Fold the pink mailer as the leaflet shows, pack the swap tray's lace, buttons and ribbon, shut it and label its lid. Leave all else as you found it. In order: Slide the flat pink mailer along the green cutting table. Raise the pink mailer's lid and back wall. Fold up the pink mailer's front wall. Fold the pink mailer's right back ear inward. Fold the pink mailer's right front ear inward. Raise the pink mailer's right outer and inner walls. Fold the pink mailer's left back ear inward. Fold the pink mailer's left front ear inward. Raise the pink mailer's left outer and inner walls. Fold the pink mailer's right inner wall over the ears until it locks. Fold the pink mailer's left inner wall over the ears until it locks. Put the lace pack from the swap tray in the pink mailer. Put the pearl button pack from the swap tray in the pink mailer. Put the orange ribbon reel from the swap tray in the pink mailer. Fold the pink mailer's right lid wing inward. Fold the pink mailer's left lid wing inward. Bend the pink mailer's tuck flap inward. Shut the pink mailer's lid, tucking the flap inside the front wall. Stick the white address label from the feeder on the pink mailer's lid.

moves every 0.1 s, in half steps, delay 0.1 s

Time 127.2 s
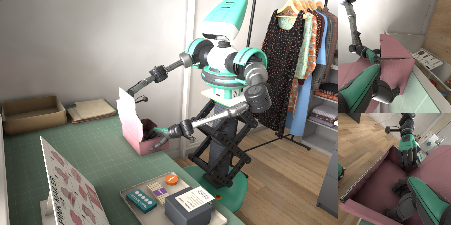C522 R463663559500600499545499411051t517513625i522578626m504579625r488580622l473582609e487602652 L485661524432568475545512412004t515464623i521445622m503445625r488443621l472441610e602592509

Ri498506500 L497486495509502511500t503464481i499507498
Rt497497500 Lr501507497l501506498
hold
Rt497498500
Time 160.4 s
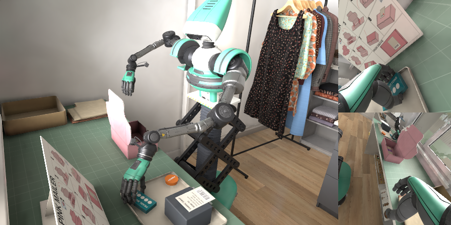C522 R442632651500600500488500401051t515514625i521580625m504580625r488580622l473582609e504555725 L478661442519597482570500571050t515481624i521414626m504416626r487418622l473415609e563606505

L507406511500502500500t500478495i500509499m501516497l500504500
L512418526500504500500r500504500
L527442549501508498500
L542472575501512498500
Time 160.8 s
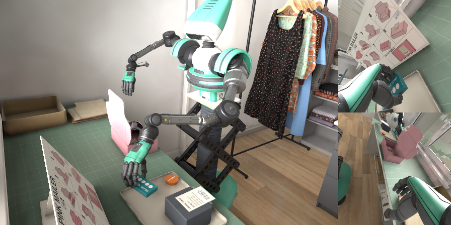C522 R443632651500600500488500401051t515514625i521580625m504580625r488580622l473582609e504555725 L479643445518596481572501570050t515481624i521415626m504417626r487421621l473419609e569604501

L554494593501516498500
L558502602500518500500
L558502602501518498500
L557504603501516498500e582490496
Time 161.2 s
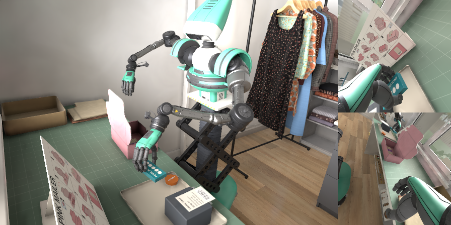C522 R443632651500600500488500401051t515514625i521580625m504580625r488580622l473582609e503555725 L488641460516596479578501563050t515481624i521415626m504417626r487421622l473419609e583606500

L545504601503514500500
L527504601503514500500
L498502601
L467502601501504498500
